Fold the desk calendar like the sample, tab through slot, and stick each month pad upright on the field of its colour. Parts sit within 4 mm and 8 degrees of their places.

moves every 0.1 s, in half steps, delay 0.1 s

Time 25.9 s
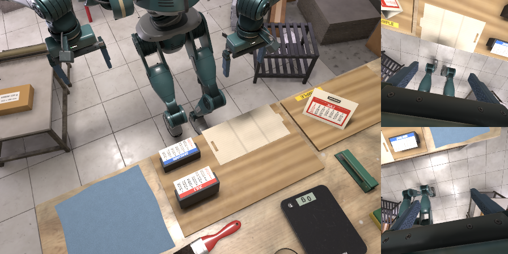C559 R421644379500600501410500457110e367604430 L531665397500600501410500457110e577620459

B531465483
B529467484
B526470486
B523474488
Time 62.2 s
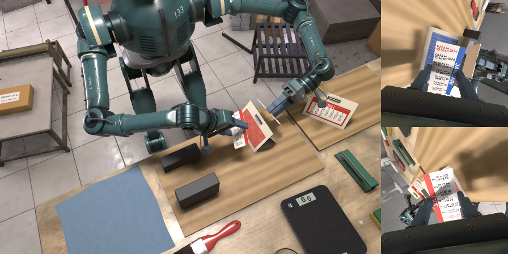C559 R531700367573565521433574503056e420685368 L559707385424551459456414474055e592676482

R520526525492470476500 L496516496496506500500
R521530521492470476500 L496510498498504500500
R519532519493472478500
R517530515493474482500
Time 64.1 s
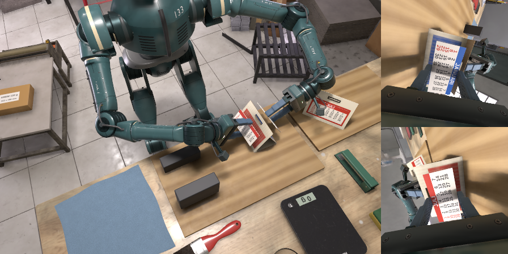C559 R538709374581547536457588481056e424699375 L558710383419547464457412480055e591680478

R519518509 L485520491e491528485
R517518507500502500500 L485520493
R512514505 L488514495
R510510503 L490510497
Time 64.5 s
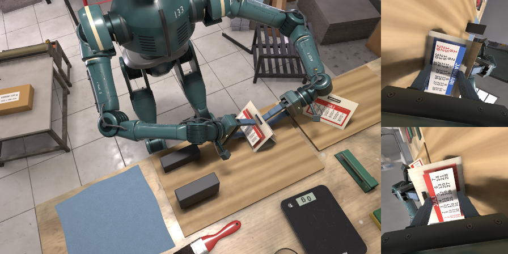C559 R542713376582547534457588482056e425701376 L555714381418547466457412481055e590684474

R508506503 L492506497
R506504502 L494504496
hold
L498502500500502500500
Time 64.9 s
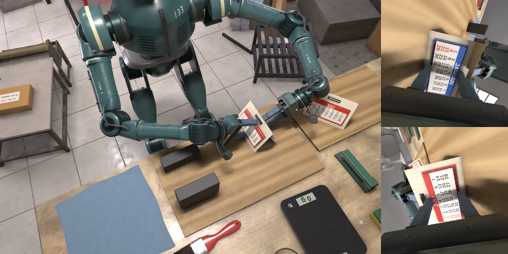C559 R543714376582547534457589482056e426701377 L554715380419547466457412481055e589685473

hold
hold
R502500500500500498504 L498500500500500502510
R502498500 L498498498498500502504
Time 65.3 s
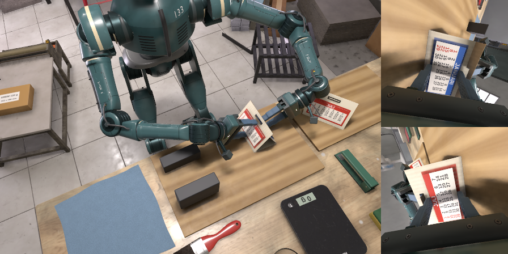C559 R543714376582547534457589482056e426701377 L554715381418547467457412482055e589685473

R502502500502500498500 L498502500498500504500
R500500500502500496500 L500500500e494516502
R500500500502500496500 L500500500498500504500
R500502500502500496497 L498500498498500504497
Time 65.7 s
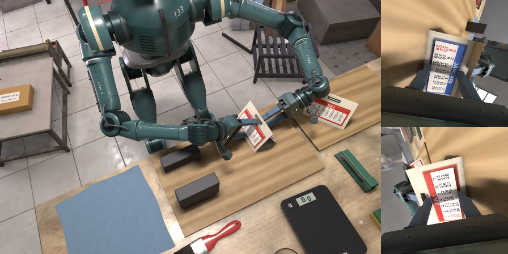C559 R543713376583545534459590483059e426702377 L554715381417545466458411482059e589686473

R500504500 L500504500500500502496
R500506500500500498497 L500504500e496512500
R500508500500500500500 L500506500500500502497e494514500
R500506500500500500497 L502508500e494514500
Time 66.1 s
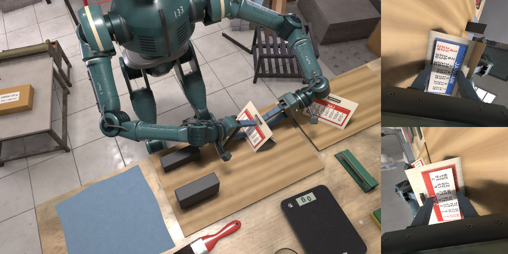C559 R543714376583543534460590483053e426703377 L554716381417544466459410483053e588688473

L500506500500500500497
R500504500500500500497
R502504502498500504500 L498502498502500496500
R504502502497500508500 L498504498503500492500
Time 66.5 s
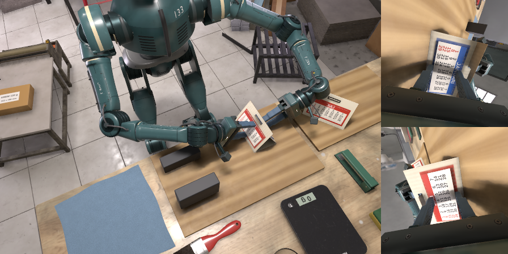C559 R542715376583544534460590483047e425703378 L554716381417544466459410483049e588690473

R504502502497500510500 L496504498503500492500
R504504502497500508500 L496504498503500492500
hold
R504504502500500502500
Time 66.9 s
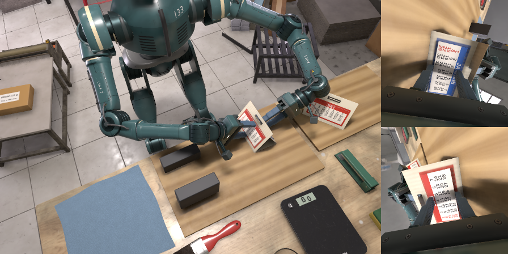C559 R542715376580549533455587481047e426700376 L554716381420550467454413481049e588688473

hold
hold
R490488497500500502504 L510488503
R475468492500500502516 L525468510502500500514
R463438483 L539438517
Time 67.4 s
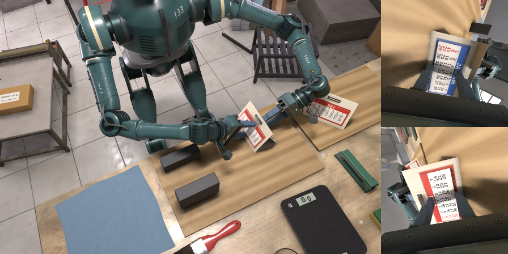C559 R542714376580550533454587481048e426700376 L554716381420550468454413481049e588688473

R459418483500500500517 L541418519500500500522
R465408484 L535408516
R473414490500500500508 L527412510500500500510
R481430493 L519430509
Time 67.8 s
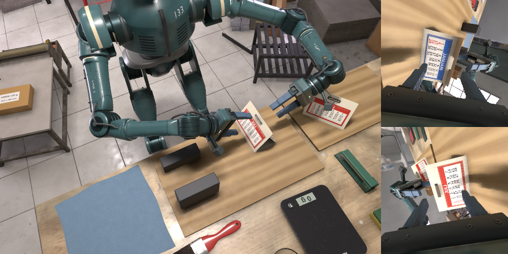C559 R534699373580550533454587481074e420693371 L562700384420550467454413480074e591682475

R488450495 L512450505
R494474496 L506474504
R498490498
L500500500
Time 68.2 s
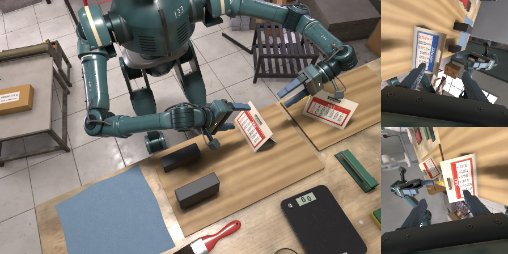C559 R531688371580550533454587481080e419688369 L565689385420550467454414480080e591678474

hold
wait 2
R500502502
hold
hold
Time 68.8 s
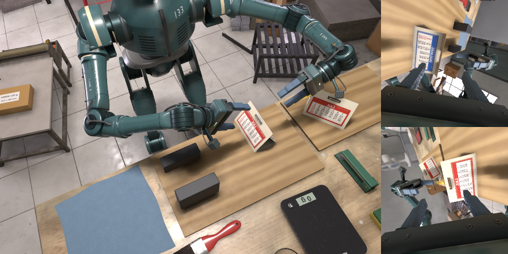C559 R531688372580550533454587481080e419688369 L565689385420550467454414480080e591678474

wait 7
R502500500
hold
hold
hold
hold
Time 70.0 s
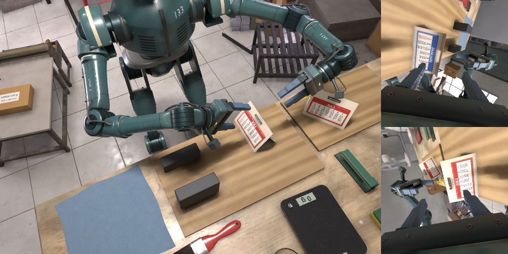C559 R531688372580550533454587481080e419688369 L565689385420550467454414480080e591678474

hold
hold
hold
hold
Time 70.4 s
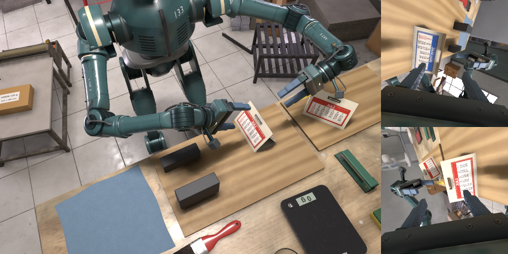C559 R531688372580550533454587481080e419688369 L565689385420550467454414480080e591678474

done
